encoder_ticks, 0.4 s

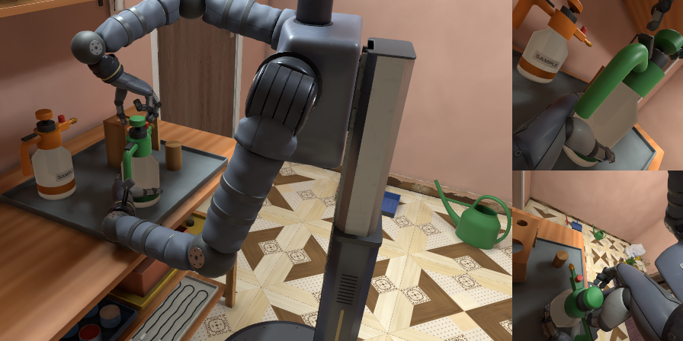R joints 103 5 -112 74 -59 109 18, 479 -60 1075, -1 1 -100, -70 -72 0, 52, tips 15 13 124, 23 80 126, 6 80 125, -10 40 66, -22 39 59. L joints 15 12 -32 71 113 -46 -26, 472 -63 877, -32 -93 -21, -93 35 -14, 95, tips 15 3 125, 21 -111 119, 4 -102 127, -13 -103 123, -28 -105 101. Torso joints 782. Base. Camera -32 962 1558, 16 -86 -49, -97 -21 6
3219,2109,774,2893,1375,3292,2255,52,15,13,124,23,80,126,6,80,125,-10,40,66,-22,39,59,2214,2181,1680,2856,3335,1521,1751,95,15,3,125,21,-111,119,4,-102,127,-13,-103,123,-28,-105,101,782,0,0,2048

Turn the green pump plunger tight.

3292,2110,741,3116,1123,3221,1855,53,15,12,125,23,80,126,6,80,125,-10,40,66,-21,39,60,2220,2180,1678,2845,3338,1507,1746,80,14,-30,126,21,-104,122,4,-77,125,-11,-97,124,-28,-105,101,783,0,0,2048
